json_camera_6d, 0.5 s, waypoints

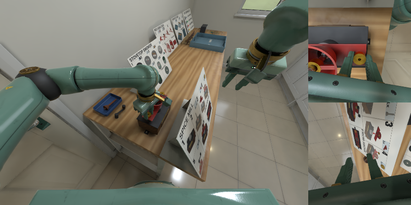R 276 -64 365, 10 43 90, -93 -29 24, 32. L -27 57 488, 1 65 76, -65 58 -49, 27. Base. Head 0 49. Camera 1406, 0 -65 -76
{"right": {"position": [0.276, -0.064, 0.365], "rotation": [-0.362, 0.857, -0.366, -0.926, -0.288, 0.242], "gripper": 0.032}, "left": {"position": [-0.027, 0.057, 0.488], "rotation": [0.763, 0.485, -0.427, -0.646, 0.581, -0.495], "gripper": 0.027}, "base": [0.000, 0.000, 0.000], "head": [-0.005, 0.862]}

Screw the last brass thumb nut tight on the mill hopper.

{"right": {"position": [0.276, -0.063, 0.364], "rotation": [-0.362, 0.857, -0.365, -0.926, -0.288, 0.243], "gripper": 0.032}, "left": {"position": [-0.027, 0.056, 0.487], "rotation": [-0.247, 0.740, -0.625, -0.969, -0.185, 0.163], "gripper": 0.000}, "base": [0.000, 0.000, 0.000], "head": [-0.003, 0.860]}
